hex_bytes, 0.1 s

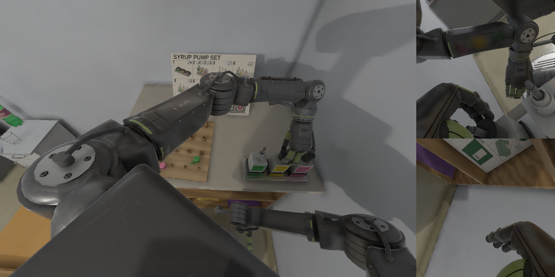R 192 732 52, 23 75 -62, 58 40 70, 96, tips 15 -12 123, 21 106 124, 4 106 125, -13 107 122, -28 104 102. L 281 482 288, 0 100 -1, 10 1 100, 37, tips 14 -20 125, 24 -71 126, 7 -72 126, -10 -43 56, -22 -42 51. Base. Head 37 53. Camera 1418, 0 80 60, 100 0 0

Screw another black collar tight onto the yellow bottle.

8008008008008008000008008008008008008008008008008008008008008008008078077FC7FA80E5A086B8008008008007F480180080080080380F82F80480D820800800800800800
